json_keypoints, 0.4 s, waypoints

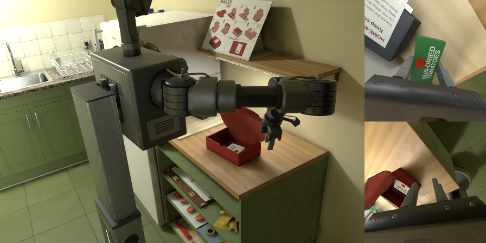R 500 -217 176, 14 25 -96, -53 -80 -28, 35. L 559 484 84, 8 4 -100, -86 -51 -9, 55. Base. Camera -369 -974 843, 47 77 -43, 83 -55 -8
{"right": {"points": [483.5, -246.7, 291.4, 514.5, -195.2, 184.0, 485.2, -238.8, 168.6]}, "left": {"points": [549.7, 479.1, 203.6, 527.3, 464.9, 80.7, 591.3, 502.6, 87.3]}, "base": [0.0, 0.0, 0.000]}

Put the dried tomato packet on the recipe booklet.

{"right": {"points": [483.4, -247.0, 291.5, 514.4, -195.5, 184.0, 485.1, -239.1, 168.6]}, "left": {"points": [544.0, 407.4, 245.5, 549.6, 390.6, 122.4, 565.3, 452.9, 131.8]}}
